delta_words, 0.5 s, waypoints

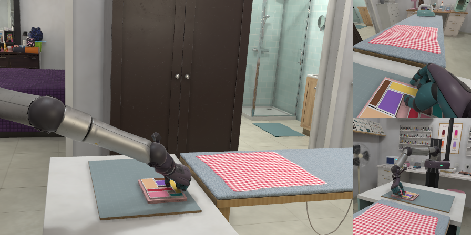R 27 568 1359, -16 82 55, 96 1 27, 17, tips 15 24 124, 15 70 126, 6 43 74, -10 39 65, -21 39 59. Base. Camera 604, 1 23 97, 100 -6 0

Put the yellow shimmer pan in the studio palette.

R left 8 up 33 near 2 close 1t500500500i500500500m500500500r500501500l500500500 B500500500
